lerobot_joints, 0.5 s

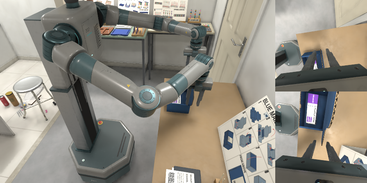R joints 68 21 -67 79 -111 98 -37, 684 -104 925, -2 4 -100, 100 0 -2, 46. L joints 71 30 -71 83 -108 98 -41, 686 207 941, -1 3 -100, 100 0 -1, 44. Torso joints 772. Base. Camera 540 -838 1590, -16 75 -64, 98 18 -4
{"right_j1.pos": 67.9, "right_j2.pos": 20.7, "right_j3.pos": -67.5, "right_j4.pos": 79.4, "right_j5.pos": -111.0, "right_j6.pos": 98.0, "right_j7.pos": -37.1, "right_grip.pos": 36, "left_j1.pos": 71.3, "left_j2.pos": 30.5, "left_j3.pos": -71.2, "left_j4.pos": 83.0, "left_j5.pos": -108.3, "left_j6.pos": 98.2, "left_j7.pos": -41.3, "left_grip.pos": 34, "t1.pos": 772.2, "forward.pos": 0.0, "left.pos": 0.0, "turn_left.pos": 0.0}

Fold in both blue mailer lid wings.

{"right_j1.pos": 68.2, "right_j2.pos": 19.4, "right_j3.pos": -67.8, "right_j4.pos": 78.6, "right_j5.pos": -111.7, "right_j6.pos": 97.7, "right_j7.pos": -36.7, "right_grip.pos": 36, "left_j1.pos": 71.3, "left_j2.pos": 29.9, "left_j3.pos": -71.3, "left_j4.pos": 82.9, "left_j5.pos": -108.4, "left_j6.pos": 98.3, "left_j7.pos": -40.8, "left_grip.pos": 34, "t1.pos": 772.2, "forward.pos": 0.0, "left.pos": 0.0, "turn_left.pos": 0.0}
